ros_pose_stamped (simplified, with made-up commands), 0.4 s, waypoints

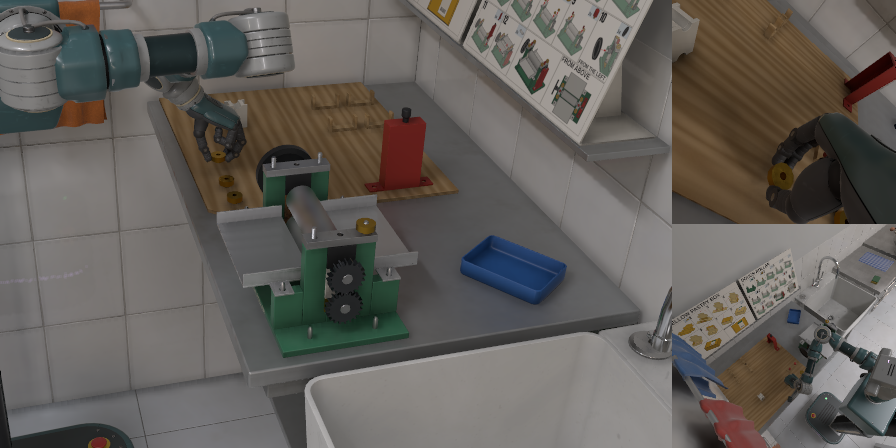R 407 150 893, 0 0 -100, 100 -4 0, 21, tips 15 28 124, 23 62 125, 7 65 125, -10 43 55, -22 42 51. Base. Camera -12 -1479 1739, 33 79 -51, 93 -35 6
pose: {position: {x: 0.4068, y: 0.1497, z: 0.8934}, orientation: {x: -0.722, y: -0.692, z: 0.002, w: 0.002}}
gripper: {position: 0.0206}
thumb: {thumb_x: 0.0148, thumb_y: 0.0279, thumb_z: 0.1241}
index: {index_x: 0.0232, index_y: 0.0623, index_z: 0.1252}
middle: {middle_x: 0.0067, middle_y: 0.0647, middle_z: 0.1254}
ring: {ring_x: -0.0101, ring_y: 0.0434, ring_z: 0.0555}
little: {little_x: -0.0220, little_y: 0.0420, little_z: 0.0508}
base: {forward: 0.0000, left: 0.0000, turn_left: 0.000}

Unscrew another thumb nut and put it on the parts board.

pose: {position: {x: 0.4071, y: 0.1533, z: 0.8738}, orientation: {x: -0.722, y: -0.692, z: -0.003, w: 0.002}}
gripper: {position: 0.0059}
thumb: {thumb_x: 0.0158, thumb_y: 0.0399, thumb_z: 0.1211}
index: {index_x: 0.0222, index_y: 0.0573, index_z: 0.1242}
middle: {middle_x: 0.0067, middle_y: 0.0577, middle_z: 0.1234}
ring: {ring_x: -0.0102, ring_y: 0.0437, ring_z: 0.0553}
little: {little_x: -0.0212, little_y: 0.0411, little_z: 0.0515}
base: {forward: -0.0001, left: 0.0000, turn_left: 0.000}
